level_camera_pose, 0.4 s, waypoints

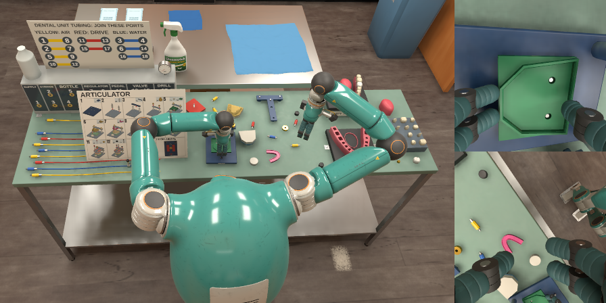R 349 1079 895, 0 100 -1, -46 -1 -89, 27, tips 0 -23 145, 12 21 146, -12 22 146. L 53 1344 1021, -1 97 25, -4 -25 97, 53, tips 0 36 145, 12 -34 147, -12 -35 147. Base. Camera 1387, 5 81 59, 100 -6 0
R587770474500600499454499411027t500500500i500500500m500500500 L513836505499597525496475597053t500500500i500500500m500500500 B500500500

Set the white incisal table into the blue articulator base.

Rt500499500i500501500 L513827504501600500495500600053
